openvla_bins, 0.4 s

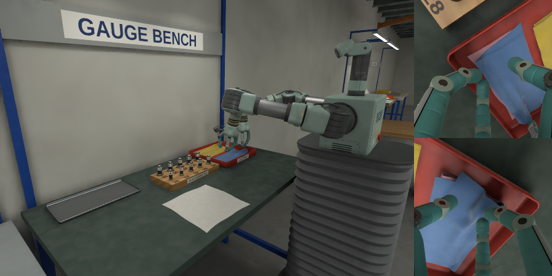R 227 42 1555, 3 97 24, 74 14 -65, 28, tips 0 -45 146, 9 5 147, -9 5 147. L 110 61 1358, -18 89 42, -73 -40 55, 27, tips 0 45 147, 9 -5 147, -9 -5 146. Base. Camera 1372, 0 -97 -26

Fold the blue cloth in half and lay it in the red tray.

128 128 128 126 128 127 49 128 128 128 128 128 128 128 128 128 128 128 128 128 128 128 48 128 128 128 128 128 128 128 128 128 128 128 128
